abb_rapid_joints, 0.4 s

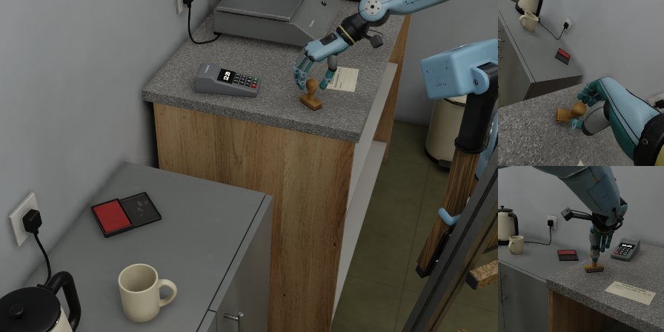R joints 46 53 80 117 -21 23 -49, 705 164 214, 4 21 -98, 17 96 21, 43, tips 14 18 124, 21 77 125, 4 76 126, -12 74 122, -27 78 109. Torso joints 619. Camera -557 971 1103, 71 -35 -61, -44 -90 1
MoveAbsJ [46.2,53.4,79.6,117.2,-21.2,23.4,-48.6], vmax, fine, tool0;
g_MoveTo 43.5;
Set_thumb [14.2,18.2,124.2];
Set_index [21.1,77.3,125.4];
Set_middle [4.1,76.1,125.6];
Set_ring [-12.3,74.3,121.9];
Set_little [-27.5,77.5,109.2];
Set_torso [618.9];

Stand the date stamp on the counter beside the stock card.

MoveAbsJ [46.0,53.3,79.4,117.2,-21.2,23.2,-48.6], vmax, fine, tool0;
g_MoveTo 44.3;
Set_thumb [15.3,17.0,124.3];
Set_index [21.1,76.3,125.4];
Set_middle [4.1,76.8,125.5];
Set_ring [-12.2,77.5,121.9];
Set_little [-27.4,78.9,109.1];
